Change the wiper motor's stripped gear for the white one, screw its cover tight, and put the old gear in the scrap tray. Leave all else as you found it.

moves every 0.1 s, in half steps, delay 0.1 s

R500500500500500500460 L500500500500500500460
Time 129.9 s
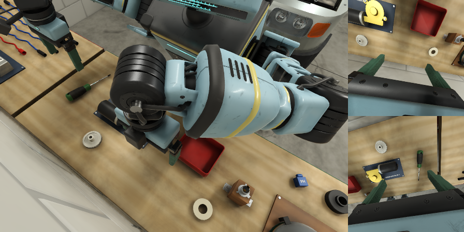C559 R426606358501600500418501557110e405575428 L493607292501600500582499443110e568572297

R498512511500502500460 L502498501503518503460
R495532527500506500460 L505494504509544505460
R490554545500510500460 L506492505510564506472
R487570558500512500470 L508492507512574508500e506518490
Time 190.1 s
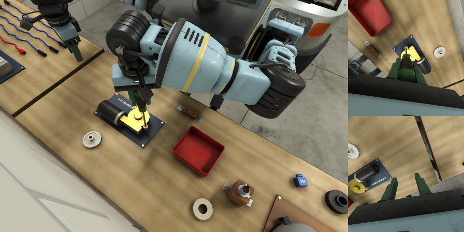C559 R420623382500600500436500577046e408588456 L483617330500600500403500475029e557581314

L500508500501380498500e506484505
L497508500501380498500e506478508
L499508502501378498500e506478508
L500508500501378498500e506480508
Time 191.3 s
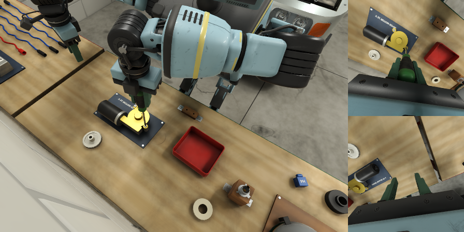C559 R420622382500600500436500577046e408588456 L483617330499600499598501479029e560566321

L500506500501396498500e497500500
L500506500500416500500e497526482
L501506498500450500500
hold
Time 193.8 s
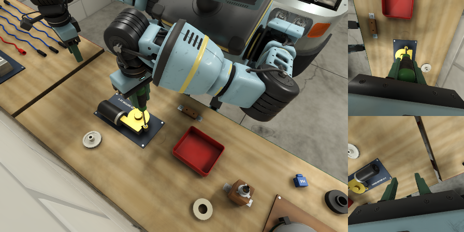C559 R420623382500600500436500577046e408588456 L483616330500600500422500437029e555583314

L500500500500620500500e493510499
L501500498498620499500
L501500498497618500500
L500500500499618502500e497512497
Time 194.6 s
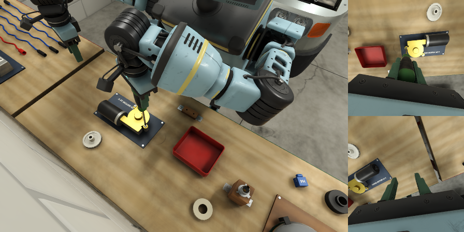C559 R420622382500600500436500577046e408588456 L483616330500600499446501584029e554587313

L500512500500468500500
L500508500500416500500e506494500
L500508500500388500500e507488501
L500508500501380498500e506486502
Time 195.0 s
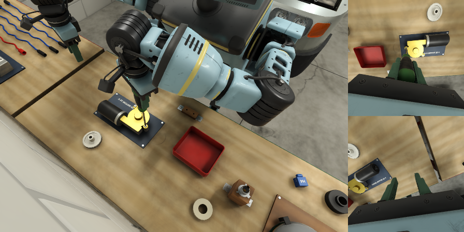C559 R420623382500600500436500577046e408588456 L483617330500600499424500565029e555586313

L498508499501378498500e505484504
L498508499501378498500e505484504
L500508500501378498500e505484504
L500508500501380498500e507484504
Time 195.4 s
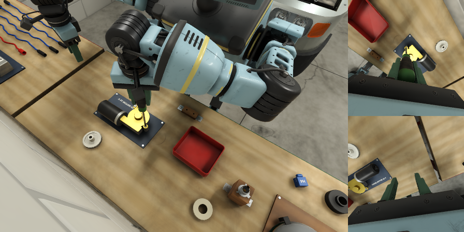C559 R420622382500600500436500577046e408588456 L483617330500600500400500492029e556583314

L498508499501380498500e503484505
L498508499501378498500e506484505
L498508499501378498500e506484505
L500508500501378498500e506484505
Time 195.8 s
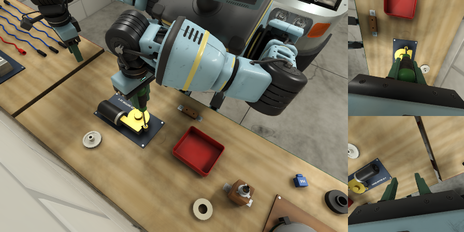C559 R420623382500600500436500577046e408588456 L483617330500600500443500418029e557579315

L500508500501378498500e508482507
L498508499503378500500e506480508
L500508497503380500500e506480508
L500508500501380498500e506482508
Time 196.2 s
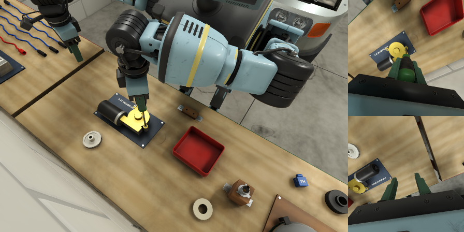C559 R420623382500600500436500577046e408588456 L483617330500600500539500408029e559573318

L500508500501378498500e506478511
L500508500501378498500e505476512
L500508500503378500500e507476514
L500508500502380501500e507476514
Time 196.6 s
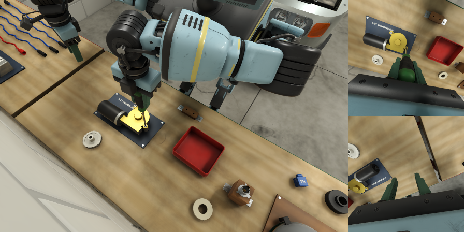C559 R420622382500600500436500577046e408588456 L483617330500600500593500463029e559569320

L500508500500392500500e500496503
L500508500501408498500e496522486
L500508497503440500500e497528482
L500508497502474501500e499516489
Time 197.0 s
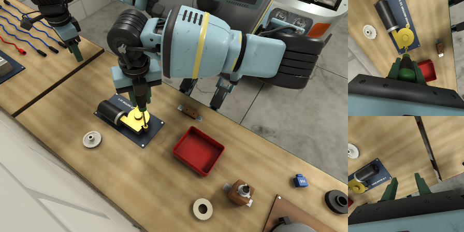C559 R420623382500600500436500577046e408588456 L483617330500600499592501539029e560568321

hold
L500508500500498500500
hold
L500502500
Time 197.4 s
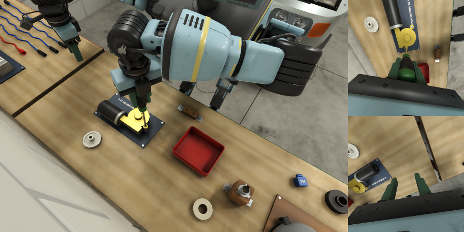C559 R420622382500600500436500577046e408588456 L483617330499600500587501549029e560569319

L500494500500500500500
L500492500500534500500
L500494500500584500500
L500498500500610500500e494522489
L498500499497616500500
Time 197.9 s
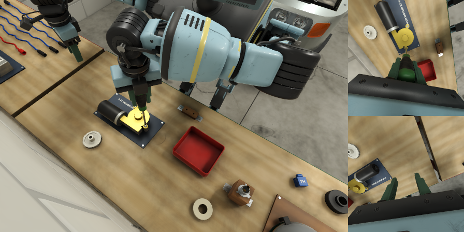C559 R420623382500600500436500577046e408588456 L483616330499600500598501521029e559571318

L498500499497618500500
L500500500500620500500e494520492
L499500502500620500500
L500500503498618499500
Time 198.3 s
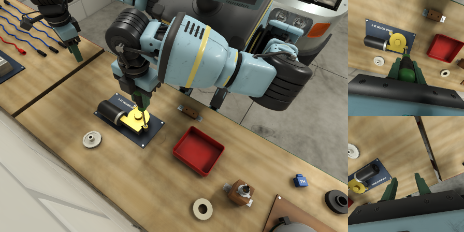C559 R420623382500600500436500577046e408588456 L483616330499600500578501438029e558576316

L500500503498618499500e491520495
L500500500500620500500
L500500500500620500500e495516496
L500500500500618500500
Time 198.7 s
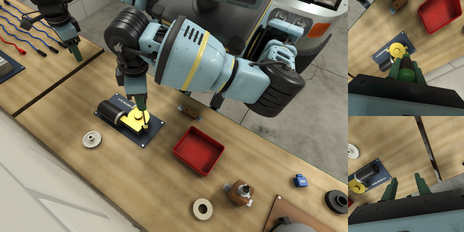C559 R420622382500600500436500577046e408588456 L483616330500600500501500400029e556581315

L500500500499618502500
L502500501499620502500e495514496
L502500501497620500500
L500500500500618500500
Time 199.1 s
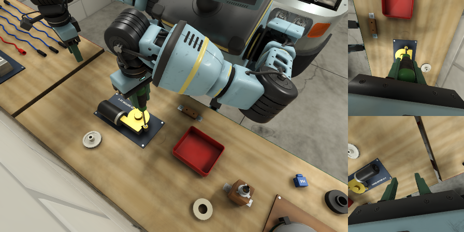C559 R420623382500600500436500577046e408588456 L483616330500600500422500437029e555585314

L500502500500618500500e494514498
L500500500500618500500
L500498500499620502500e496508499
L500500500499620502500
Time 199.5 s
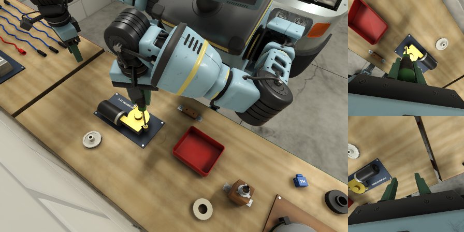C559 R420623382500600500436500577046e408588456 L483616330500600500402500520029e553588313

L500500500499606502500e504488501
L500502500498588499500e510476504
L501502498500556500500
L500510500
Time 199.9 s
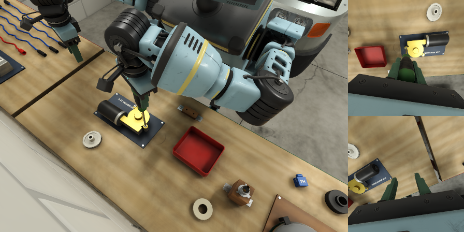C559 R420623382500600500436500577046e408588456 L483616330500600499446501584029e554586314

L500512500500470500500
L500508500500418500500e504490501
L500508500501388498500e509484502
L500508500501380498500e506486502
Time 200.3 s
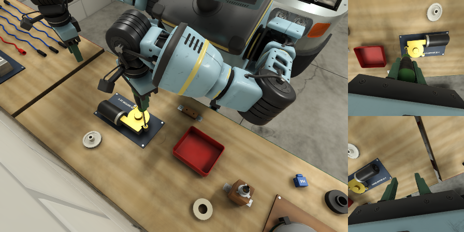C559 R420623382500600500436500577046e408588456 L483617330500600499431500573029e555586313

L500508500501380498500e503488503
L500508500501380498500e505486504
L498508499501378498500e505486504
L498508499501378498500e505486504
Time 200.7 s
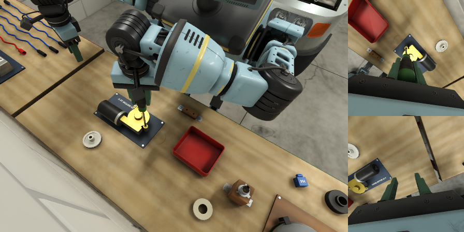C559 R420623382500600500436500577046e408588456 L483617330500600500400500493029e556582314

L498508499501378498500e506484505
L500508500501378498500e506484505
L500508500501378498500e508480507
L500508500501380498500e506478508
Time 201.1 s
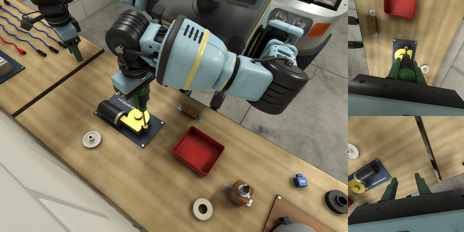C559 R420623382500600500436500577046e408588456 L483617330500600500453500412029e558576316

L498508499501380498500e505484507
L498508499501378498500e506482508
L500508500503378500500e505478510
L500506500502378501500e506476511
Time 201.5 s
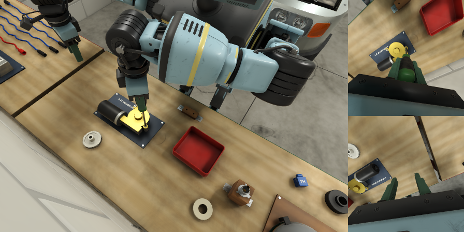C559 R420622382500600500436500577046e408588456 L483617330500600500529500404029e558573318

L500506500501378498500
L498506499501380498500e502476515
L500506500503380500500
L500506500502378501500e504474517
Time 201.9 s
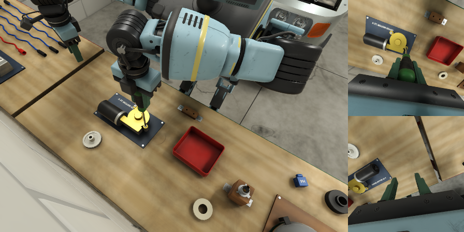C559 R420623382500600500436500577046e408588456 L483617330500600500596500473029e560566321

L500506500500390500500e500492506
L500508500500410500500e496520486
L500508500500442500500e497526482
L500508497502474501500
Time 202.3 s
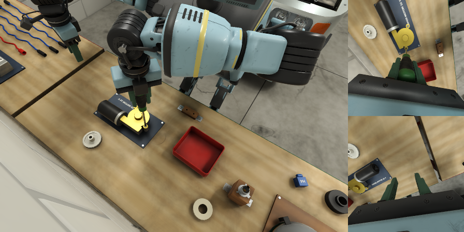C559 R420622382500600500436500577046e408588456 L483617330499600499592501539029e560566321

hold
L498508499500498500500
hold
L500502500
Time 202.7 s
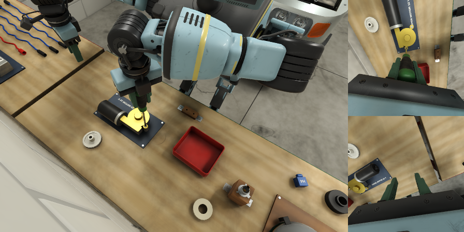C559 R420622382500600500436500577046e408588456 L483617330499600500587501549029e560568320

L500494500500500500500
L500492500500534500500
L500494500500582500500
L498498499500610500500e495524488
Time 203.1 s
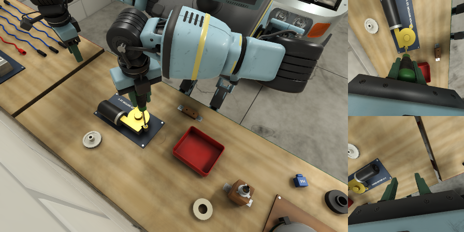C559 R420623382500600500436500577046e408588456 L483616330499600500595501532029e559570319

L498500499500618500500
L499500502498620499500e495522490
L500500500499618502500
L500498500499618502500e494520492
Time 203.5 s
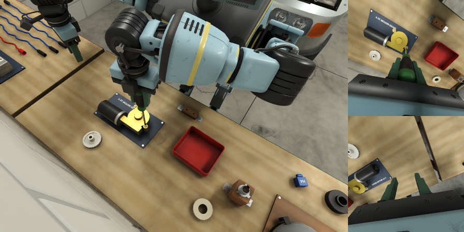C559 R420622382500600500436500577046e408588456 L483616330500600500585500447029e558575317

L500500500498618499500
L499500502498620499500e491520495
L500502503500620500500
L502500501500618500500e495520493
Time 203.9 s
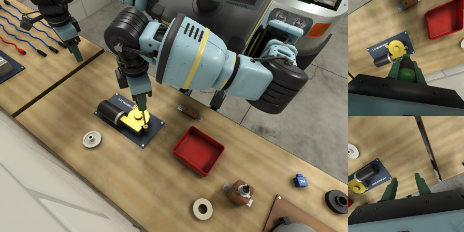C559 R420622382500600500436500577046e408588456 L482616330500600500523500403029e557578316

L500500500499618502500
L500500500499620502500e495514496
L502500501498620499500
L502500501498618499500
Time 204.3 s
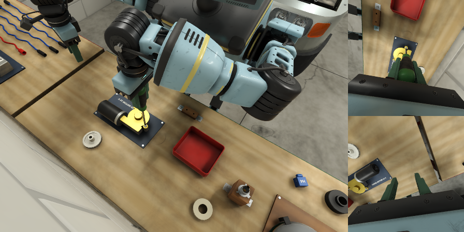C559 R420623382500600500436500577046e408588456 L483616330500600500438500421029e556583314

L500500500500618500500e494514498
L500500500500620500500
L500500500499620502500e497512497
L500502500499620502500
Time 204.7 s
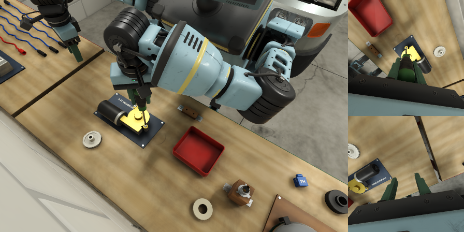C559 R420622382500600500436500577046e408588456 L483616330501600500400501498029e554586314

L501500498499618502500e497510497
L500500500500606500500e500500500
L500498500500588500500
L500504500500556500500
